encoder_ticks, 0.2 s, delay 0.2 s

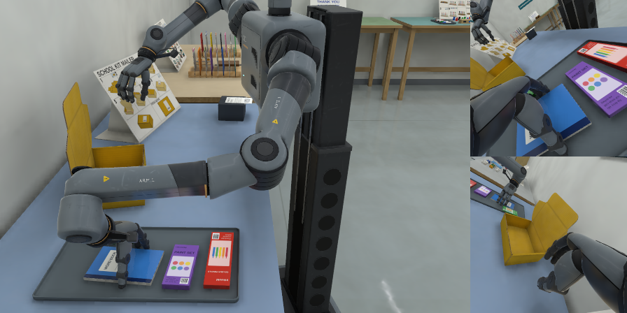R joints 123 109 -148 123 -48 21 129, 465 -229 1055, 12 13 -98, 70 70 17, 40, tips 17 19 124, 26 75 125, 6 75 125, -15 75 121. L joints 27 54 -21 73 95 -101 -98, 488 383 867, -9 0 -100, 33 94 -3, 96, tips 17 15 121, 29 -105 124, 6 -111 123, -18 -105 121. Torso joints 714. Base. Camera 407 1108 1470, -19 -88 -44, -98 21 0
3447,3294,369,3443,1503,2284,3511,40,17,19,124,26,75,125,6,75,125,-15,75,121,2353,2659,1807,2878,3134,896,929,96,17,15,121,29,-105,124,6,-111,123,-18,-105,121,714,0,0,2048

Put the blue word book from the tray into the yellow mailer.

3447,3293,370,3442,1503,2284,3512,39,17,19,124,26,74,125,6,75,125,-15,75,121,2352,2658,1804,2877,3130,899,930,92,17,0,123,30,-103,122,6,-111,120,-19,-111,119,713,0,0,2048
